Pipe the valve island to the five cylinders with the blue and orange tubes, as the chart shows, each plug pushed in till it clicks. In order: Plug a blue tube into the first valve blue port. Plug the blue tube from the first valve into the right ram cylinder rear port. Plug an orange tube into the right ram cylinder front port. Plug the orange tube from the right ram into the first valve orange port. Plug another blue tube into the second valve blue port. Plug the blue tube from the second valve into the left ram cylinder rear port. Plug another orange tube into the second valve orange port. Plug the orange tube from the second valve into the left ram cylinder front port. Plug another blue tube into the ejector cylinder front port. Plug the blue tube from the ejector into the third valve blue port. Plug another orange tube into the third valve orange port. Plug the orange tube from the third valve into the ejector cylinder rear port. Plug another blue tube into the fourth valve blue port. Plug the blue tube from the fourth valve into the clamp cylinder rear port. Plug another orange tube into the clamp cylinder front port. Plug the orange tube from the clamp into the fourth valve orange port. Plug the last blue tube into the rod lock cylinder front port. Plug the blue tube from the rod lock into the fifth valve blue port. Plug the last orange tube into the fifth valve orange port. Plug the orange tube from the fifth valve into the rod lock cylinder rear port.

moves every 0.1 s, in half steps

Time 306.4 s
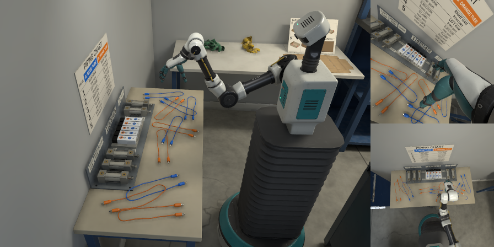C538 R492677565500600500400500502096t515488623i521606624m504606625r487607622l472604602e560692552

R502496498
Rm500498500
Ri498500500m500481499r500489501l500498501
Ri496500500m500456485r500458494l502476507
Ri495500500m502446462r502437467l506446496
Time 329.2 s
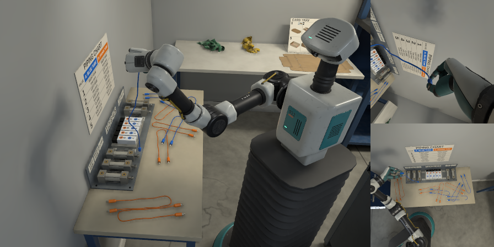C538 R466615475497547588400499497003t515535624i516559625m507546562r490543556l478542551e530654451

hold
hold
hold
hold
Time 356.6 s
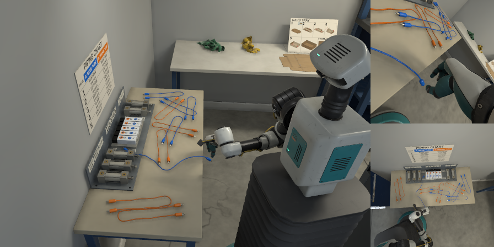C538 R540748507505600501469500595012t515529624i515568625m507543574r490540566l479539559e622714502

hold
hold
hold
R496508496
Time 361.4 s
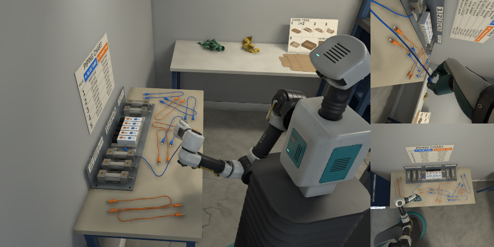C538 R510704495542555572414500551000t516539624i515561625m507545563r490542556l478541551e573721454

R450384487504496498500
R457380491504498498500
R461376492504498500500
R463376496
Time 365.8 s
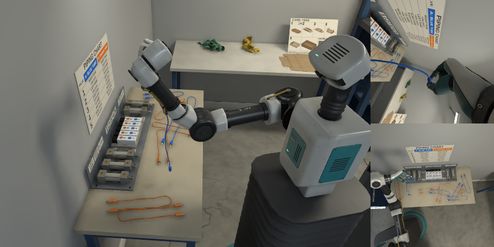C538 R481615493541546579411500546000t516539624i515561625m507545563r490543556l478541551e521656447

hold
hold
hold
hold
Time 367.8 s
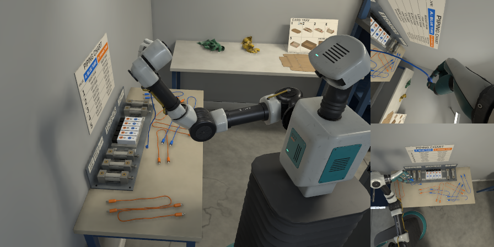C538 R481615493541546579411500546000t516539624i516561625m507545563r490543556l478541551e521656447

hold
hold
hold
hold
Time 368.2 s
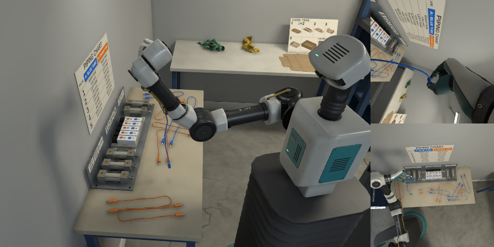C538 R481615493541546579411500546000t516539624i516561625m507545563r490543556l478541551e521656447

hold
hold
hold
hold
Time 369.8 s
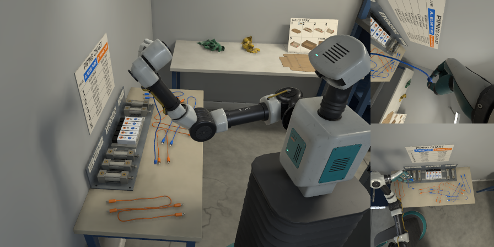C538 R481615493541546579411500546000t516539624i516561625m507545563r490543556l478541551e521656447

hold
hold
hold
hold
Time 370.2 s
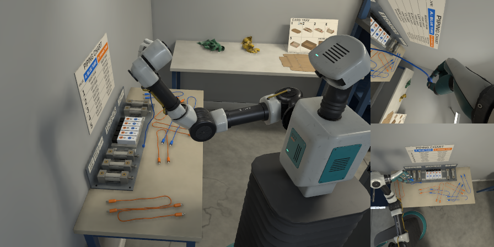C538 R481615493541546579411500546000t516539624i516561625m507545563r490543556l478541551e521656447

hold
hold
hold
hold
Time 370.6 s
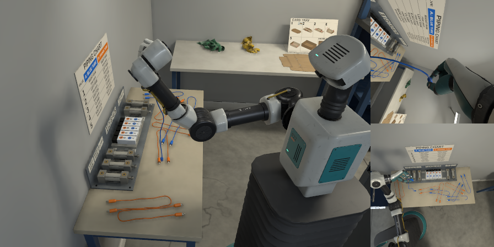C538 R481615493541546579411500546000t516539624i516561625m507545563r490543556l478541551e521656447

hold
hold
hold
hold
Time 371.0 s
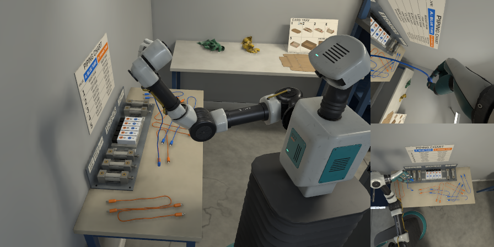C538 R481615493541546579411500546000t516539624i516561625m507545563r490543556l478541551e521656447

hold
hold
hold
hold
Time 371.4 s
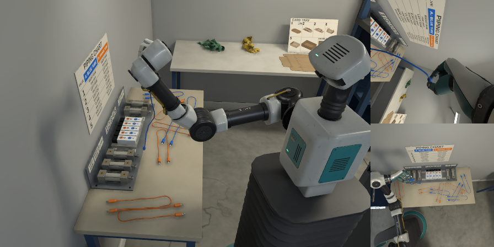C538 R481615493541546579411500546000t516539624i516561625m507545563r490543556l478541551e521656447

hold
hold
hold
hold
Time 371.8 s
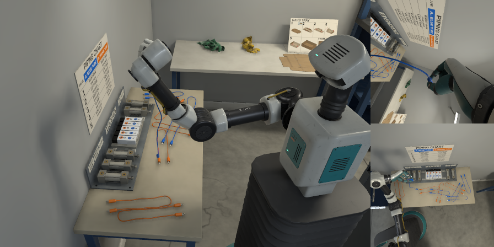C538 R481615493541546579411500546000t516539624i516561625m507545563r490543556l478541551e521656447

Rt501523490i505474489
hold
hold
hold
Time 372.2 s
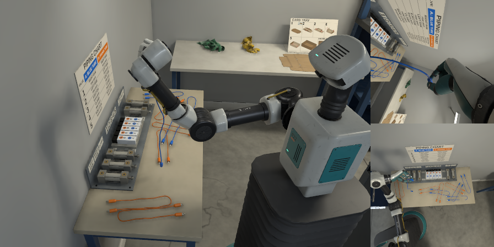C538 R481615493541546579411500546000t515539624i515561625m507545563r490543556l478541551e521656447

hold
hold
hold
hold
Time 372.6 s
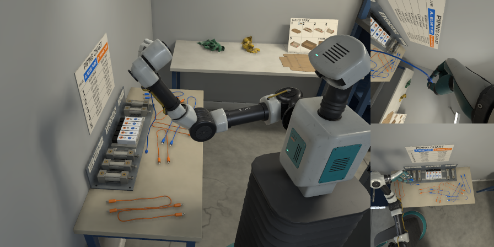C538 R481615493541546579411500546000t515539624i515561625m507545563r490543556l478541551e521656447

hold
hold
hold
hold
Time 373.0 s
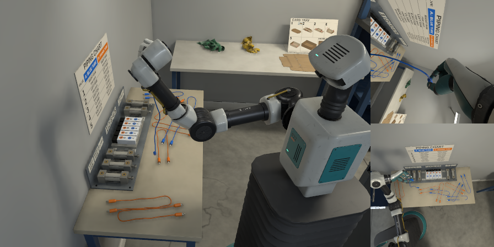C538 R481615493541546579411500546000t515539624i515561625m507545563r490543556l478541551e521656447

hold
hold
hold
hold
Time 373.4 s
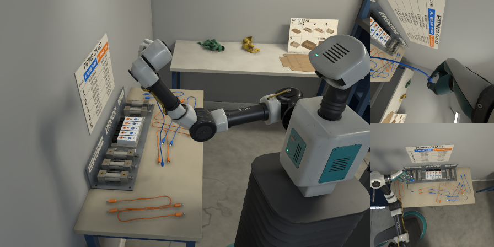C538 R481615493541546579411500546000t515539624i515561625m507545563r490543556l478541551e521656447

hold
hold
hold
hold
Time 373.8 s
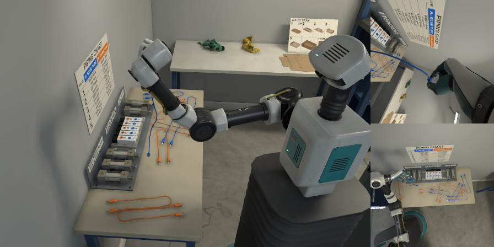C538 R481615493541546579411500546000t515539624i515561625m507545563r490543556l478541551e521656447

hold
hold
hold
hold
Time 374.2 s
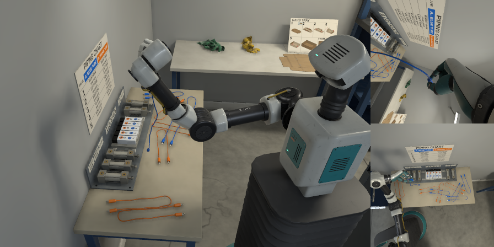C538 R481615493541546579411500546000t515539624i515561625m507545563r490543556l478541551e521656447

hold
hold
hold
hold
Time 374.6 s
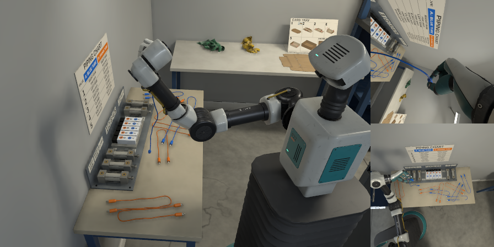C538 R481615493541546579411500546000t515539624i515561625m507545563r490543556l478541551e521656447

hold
hold
hold
hold
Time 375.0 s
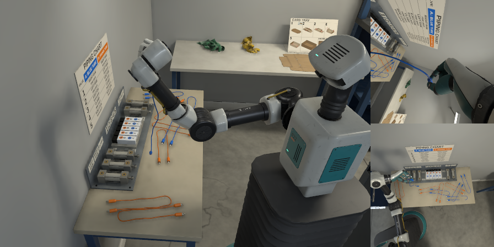C538 R481615493541546579411500546000t515539624i515561625m507545563r490543556l478541551e521656447

hold
hold
hold
hold
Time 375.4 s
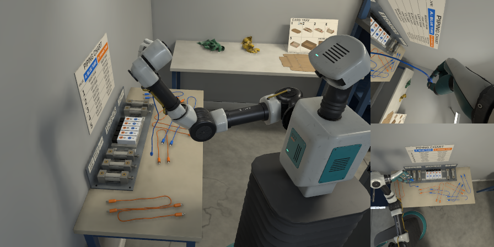C538 R481615493541546579411500546000t515539624i515561625m507545563r490543556l478541551e521656447

hold
hold
hold
hold
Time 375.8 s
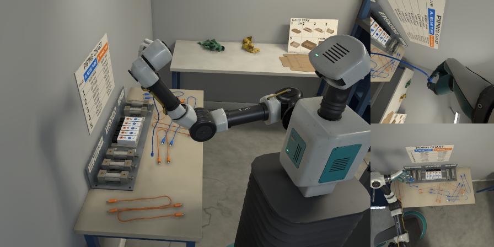C538 R481615493541546579411500546000t515539624i515561625m507545563r490543556l478541551e521656447

hold
hold
hold
hold
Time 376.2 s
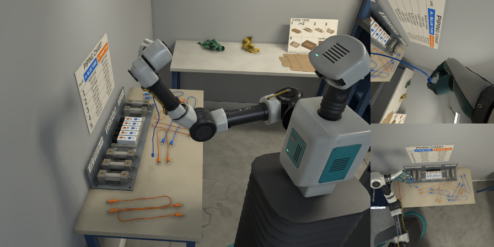C538 R481615493541546579411500546000t515539624i515561625m507545563r490543556l478541551e521656447

Rt503523490i505475489
hold
hold
hold
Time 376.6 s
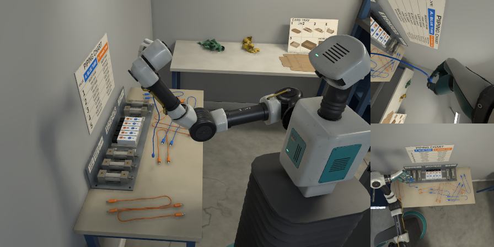C538 R481615493541546579411500546000t515539624i515561625m507545563r490543556l478541551e521656447

hold
hold
hold
hold
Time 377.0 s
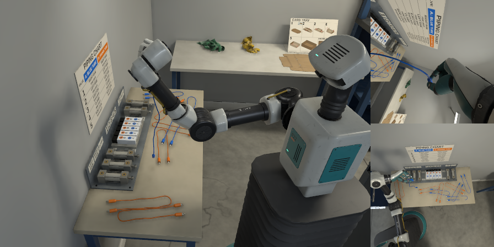C538 R481615493541546579411500546000t515539624i515561625m507545563r490543556l478541551e521656447

hold
hold
hold
hold
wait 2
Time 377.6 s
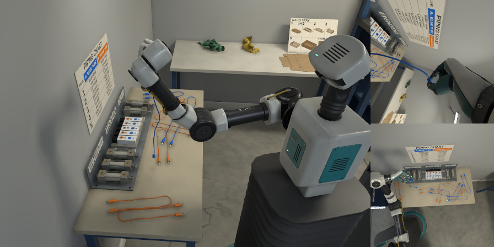C538 R481615493541546579411500546000t515539624i515561625m507545563r490543556l478541551e521656447

hold
hold
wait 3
R510498503
R519500508
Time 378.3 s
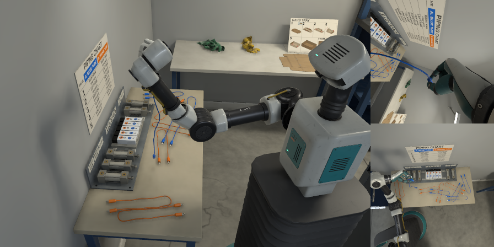C538 R482615493541546579411500546000t515539624i515561625m507545563r490543556l478541551e521657447

R532506517
R541514526
R540534536
R531556541
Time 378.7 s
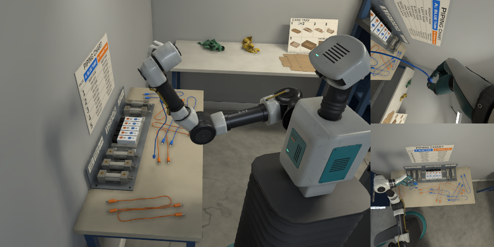C538 R488621499540547579411500546000t515539624i515561625m507545563r490543556l478541551e522663451

R502578538
R473590529
R454598523
R450598520
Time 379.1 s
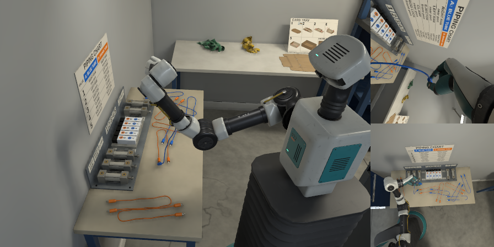C538 R483639506541546579411500546000t515539624i515561625m507545563r490543556l478541551e525677458

R448598520
R448596520
R446596520
R446594520
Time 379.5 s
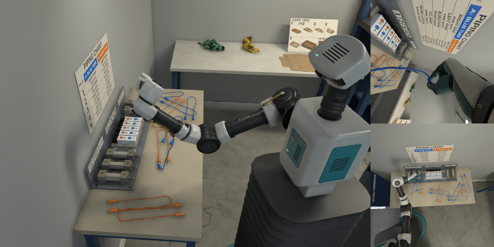C538 R471659510541546579411500546000t515539624i515561625m507545563r490543556l478541551e530686463

R444592522496500502500
R442590523491500505500
R442584524470498515500
R447576526447498528500
